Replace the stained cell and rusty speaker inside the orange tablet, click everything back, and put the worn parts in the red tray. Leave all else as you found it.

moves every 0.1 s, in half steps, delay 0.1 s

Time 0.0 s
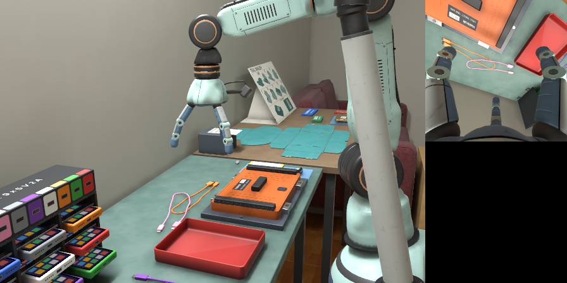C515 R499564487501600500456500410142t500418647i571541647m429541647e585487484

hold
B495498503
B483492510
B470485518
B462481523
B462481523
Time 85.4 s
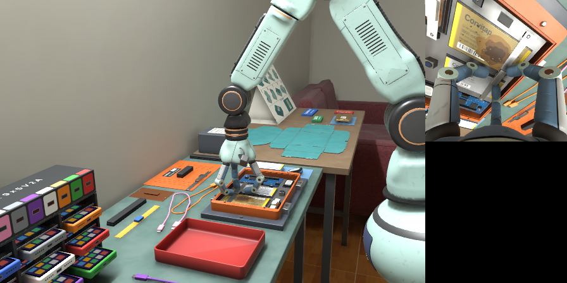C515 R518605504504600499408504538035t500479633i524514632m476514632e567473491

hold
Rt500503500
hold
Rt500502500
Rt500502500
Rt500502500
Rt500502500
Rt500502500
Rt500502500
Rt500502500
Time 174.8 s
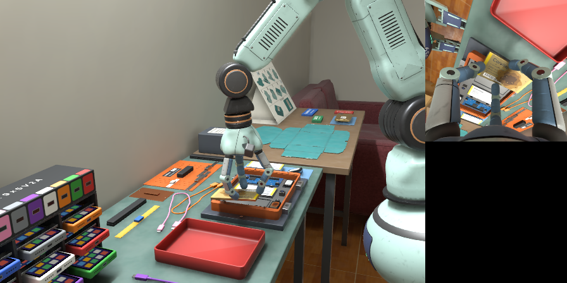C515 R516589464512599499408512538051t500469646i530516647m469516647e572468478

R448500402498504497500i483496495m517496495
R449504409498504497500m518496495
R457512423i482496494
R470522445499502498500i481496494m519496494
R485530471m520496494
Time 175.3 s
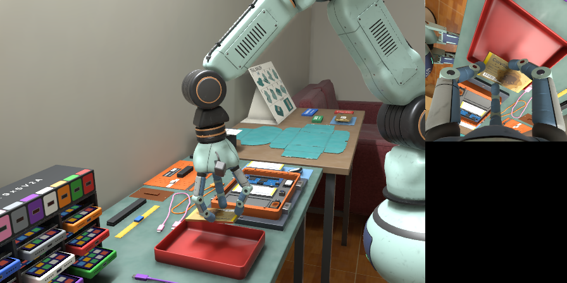C515 R505591443515599498410514540050t500469646i531516647m469516647e559476469

R495528489i480496493
R499514498i479496493m521496494
Ri478496493
Rm522496493
Ri477496492m523496492
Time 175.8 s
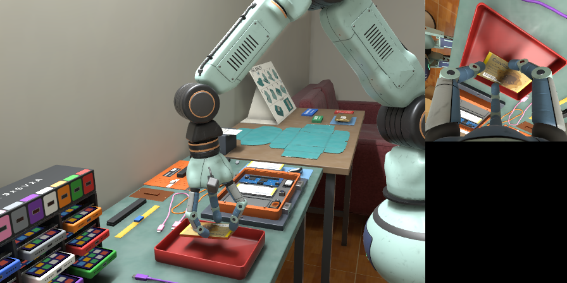C515 R504596441515599498410515541050t500469646i531516647m469516647e557478468

R500506500i476496492m524496492
R499516498
R498526497i475496492m525496492
R496536498i474496491m525496491
R499536498m526496491
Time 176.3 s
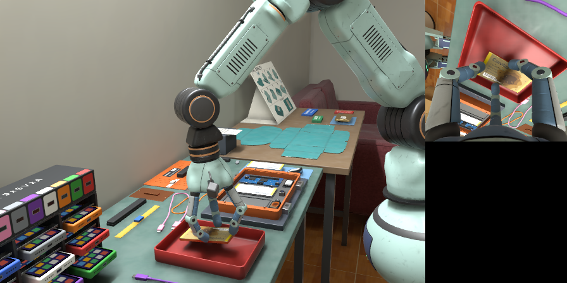C515 R504600441515599498410515541050t500469646i531516647m470516647e554480467

R499528498i473496490
R500518500m527496490
R500514500i472496490m528495490
R500510500t500488501i482502493m518502493
Rt500485500i486506494m514505493
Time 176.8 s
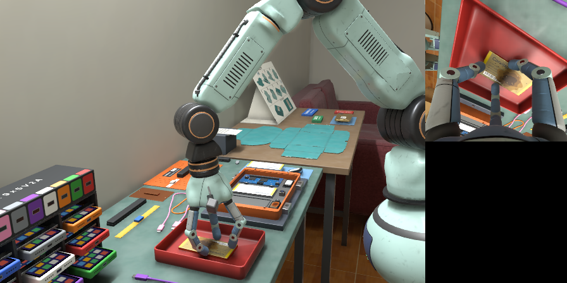C515 R503605440514599498410514541052t500467647i530516647m469516647e552483466

Ri488507495m513506494
R500504500i490506496m512506495
Rt500498500i492505497m511504496
Ri493504498m509502497
Ri494504499m508502498
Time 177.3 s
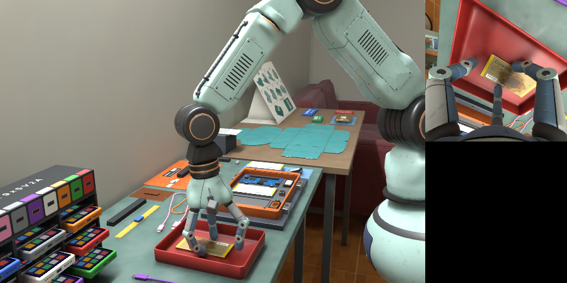C515 R503606440514599498410514541067t500454646i531523644m468524644e552483466

Ri495504500m507502499
R500494500i497504501m506502500
R500480500i498504501m505501500
R502458503t500511500i502496501m498494501
R507436510t500512500i504494501m495493501
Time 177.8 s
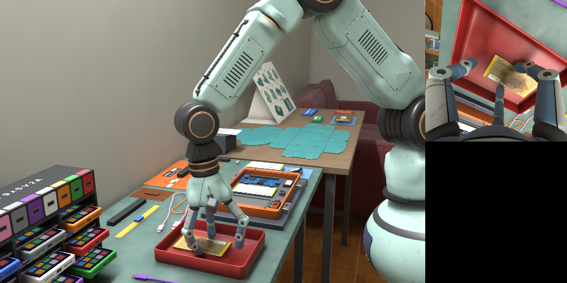C515 R503601441515599498410514541068t500457647i532527646m470526645e554481467

R521436527501500502500t500512500i504494501m494495502
R542456554t500512500
R558478574499498503500t500512500
R564492582499498506500t500512500m499500500
R568498585501498504500t500508497i486492497m515491497
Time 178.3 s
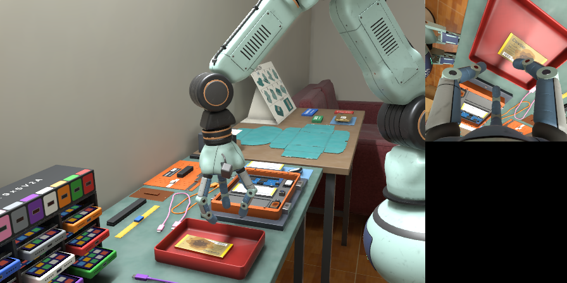C515 R513591453512599497409512540056t500475647i536521646m464521647e569470475

R568500585501498504500t500503500i497498500m503498500
R566502586t500501500i490494500m510494500
R566500586502498503500t500500501i492495501m509495501
R559506579502498503500i491494500m510494500
R547518562t500501500i492495500m508495499
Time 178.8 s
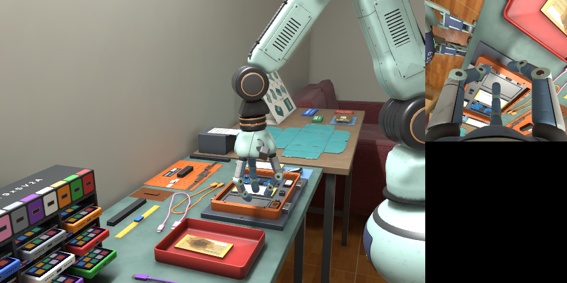C515 R531591476507600497408508538034t500481646i524514646m477514647e585463482

R532528543501500502500t500518492i480488490m521488489
R515532521t500500501i498499500m503498500
R505528507t500506497i490495495m510494495
R501516502t500490504i506504505m493504505
Rt500494502
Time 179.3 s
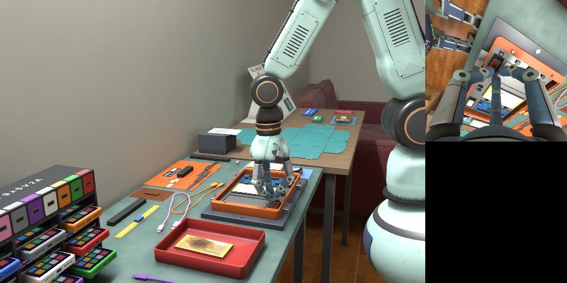C515 R537598484506600497408507538009t500487644i511506643m490506643e583464483

hold
Ri502501501
R500504500
R499514498
R499522498500498500500
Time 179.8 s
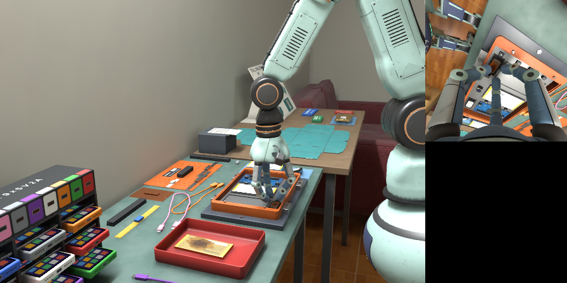C515 R537600484507600498408507538022t500481646i516509647m484509647e581465484

R499520498
R500514500
Rt500498501
Ri496497500m504497500
hold
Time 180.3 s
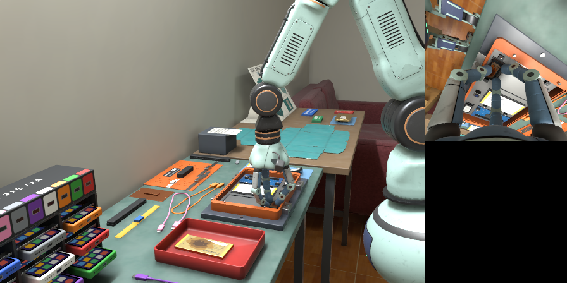C515 R537602484507600497408507537020t500483646i516509647m484509647e579466484

Ri495497500m505497500
Ri495497500m506497500
Ri494496499m506496499
Ri494496499m506496499
Ri493496499
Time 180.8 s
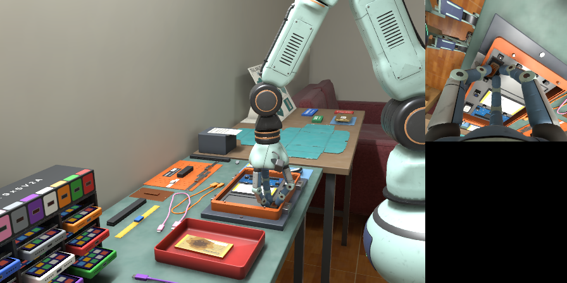C515 R537602484506600498408507537014t500482646i511507648m489507648e579466484

Ri493495499m502498499
Rt500501500i497497498m503497498
Rt500512495i484489489m517489489
Rt500523487i470482474m530482475
Rt500532479i464476461m537476462
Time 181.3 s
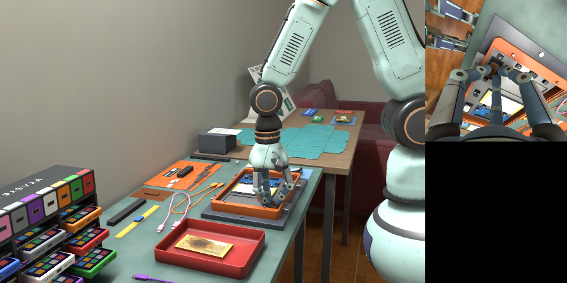C515 R537602484506600498408507537008t500482646i505507647m494507646e579466484

hold
Rm534476463
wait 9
R504502499
hold
R503498501
R503496501
R504492499
R504490499
R503488501i466476463
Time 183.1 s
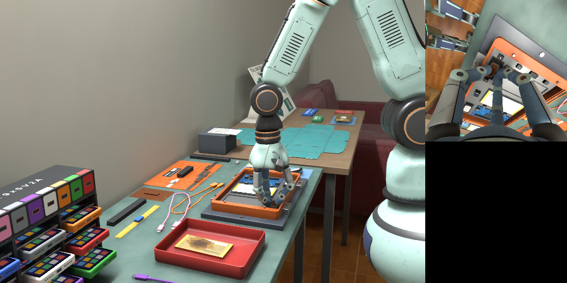C515 R537601484506600498408507538007t500482646i505507646m495507646e580465484

R500494500
R499494498
R500494500
R500494500
R500492500
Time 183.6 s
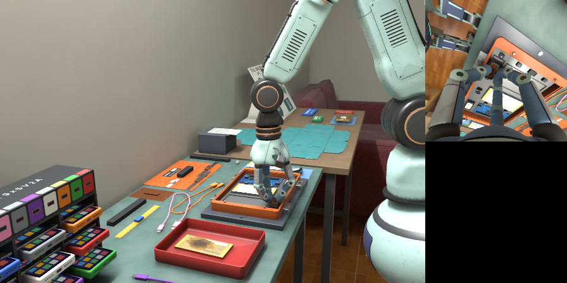C515 R537600484506600498408507537007t500482646i505507646m495507646e582464484

R500488500
R500484500
R500482500
R500480500
R500486500
